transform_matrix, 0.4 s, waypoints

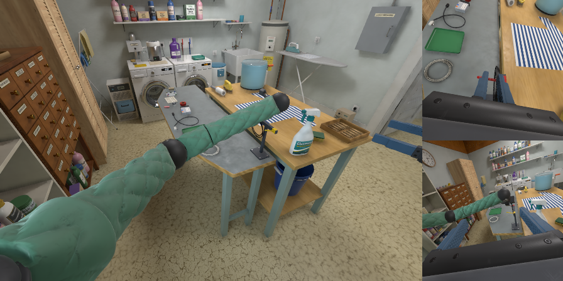R 657 -288 1251, 58 81 -7, 81 -59 -3, 110. L 1053 56 1040, 62 42 -66, 55 -83 -1, 19. Camera 148 23 1509, 77 25 -59, 31 -95 -1
right matrix: 0.062 0.809 0.584 0.657 0.043 -0.587 0.809 -0.288 0.997 -0.025 -0.071 1.251; gripper: 0.110
left matrix: 0.555 0.555 0.619 1.053 0.363 -0.832 0.419 0.056 0.748 -0.008 -0.664 1.040; gripper: 0.019

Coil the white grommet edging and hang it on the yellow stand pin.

right matrix: 0.061 0.810 0.584 0.656 0.044 -0.586 0.809 -0.288 0.997 -0.024 -0.071 1.251
left matrix: 0.490 0.678 0.548 1.023 0.449 -0.735 0.508 0.121 0.747 -0.003 -0.665 1.062; gripper: 0.040
